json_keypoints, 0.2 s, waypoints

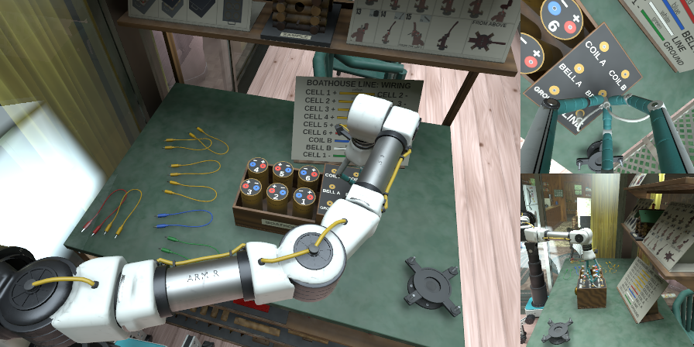R 544 -694 200, 15 -12 -98, 30 -94 16, 7, tips 0 -13 199, 7 4 199, -7 4 199. Base. Camera -80 -557 992, 60 14 -78, 19 -98 -3
{"arm": {"points": [526.2, -679.6, 318.3, 540.1, -681.1, 198.3, 548.1, -706.6, 202.6], "thumb": [0.0, -13.0, 199.0], "index": [7.2, 4.1, 199.2], "middle": [-7.1, 4.4, 199.1]}, "base": [0.0, 0.0, 0.000]}

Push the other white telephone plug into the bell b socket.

{"arm": {"points": [527.3, -678.1, 309.8, 542.9, -682.2, 190.5, 548.8, -701.1, 193.6], "thumb": [0.0, -5.2, 196.8], "index": [-3.5, -1.9, 195.2], "middle": [3.9, -2.6, 195.1]}, "base": [0.2, -0.2, 0.000]}
